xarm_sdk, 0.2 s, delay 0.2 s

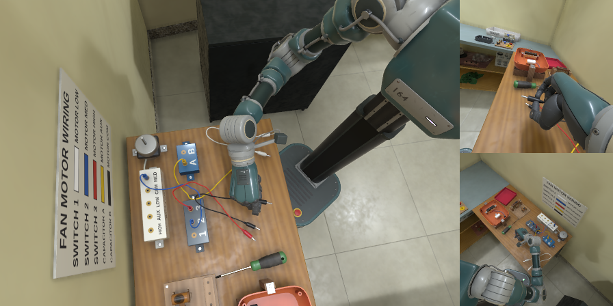R 407 -45 114, -9 47 -88, 74 62 26, 1, tips 17 34 106, 19 56 108, 7 45 62, -10 43 56, -22 41 51. Base. Camera 578 -34 865, -25 -22 -94, -77 64 6
arm.set_servo_cartesian([406.8, -44.7, 113.6, 163.8, -23.8, 136.9])
arm.set_gripper_position(11)
arm.move_thumb(17.1, 34.4, 106.1)
arm.move_index(18.6, 56.1, 107.7)
arm.move_middle(6.7, 45.2, 62.4)
arm.move_ring(-10.3, 42.5, 55.8)
arm.move_little(-21.7, 41.3, 51.2)
base.move(0.0, 0.0, 0.0)

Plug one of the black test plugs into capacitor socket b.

arm.set_servo_cartesian([418.4, -94.1, 182.9, 153.3, -10.1, 145.7])
arm.set_gripper_position(3)
arm.move_thumb(19.2, 46.5, 100.0)
arm.move_index(20.6, 45.0, 101.7)
arm.move_middle(6.8, 45.4, 62.2)
arm.move_ring(-10.7, 43.2, 55.5)
arm.move_little(-21.4, 41.3, 51.2)
base.move(-0.2, 0.0, 0.0)
